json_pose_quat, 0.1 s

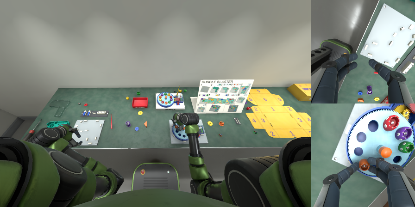R 430 -163 802, -3 -3 -100, -81 -58 4, 18, tips 0 -17 145, 12 18 146, -12 18 146. L 297 480 912, 0 0 -100, 94 34 0, 25, tips 0 22 146, 12 -21 147, -12 -21 147. Base. Head 0 54. Camera 104 1 1565, 58 0 -81, 0 -100 0
{"right": {"position": [0.430, -0.163, 0.802], "rotation": [0.018, 0.889, -0.457, -0.006], "gripper": 0.018, "thumb": [0.000, -0.017, 0.145], "index": [0.012, 0.018, 0.146], "middle": [-0.012, 0.018, 0.146]}, "left": {"position": [0.297, 0.480, 0.912], "rotation": [0.003, 0.575, 0.818, -0.001], "gripper": 0.025, "thumb": [0.000, 0.022, 0.146], "index": [0.012, -0.021, 0.147], "middle": [-0.012, -0.021, 0.147]}, "base": [0.000, 0.000, 0.000], "head": [0.000, 0.950]}

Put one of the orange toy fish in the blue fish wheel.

{"right": {"gripper": 0.015, "thumb": [0.000, -0.016, 0.145], "index": [0.012, 0.017, 0.146], "middle": [-0.012, 0.017, 0.146]}, "left": {"gripper": 0.036, "thumb": [0.000, 0.028, 0.146], "index": [0.012, -0.027, 0.147], "middle": [-0.012, -0.027, 0.147]}}
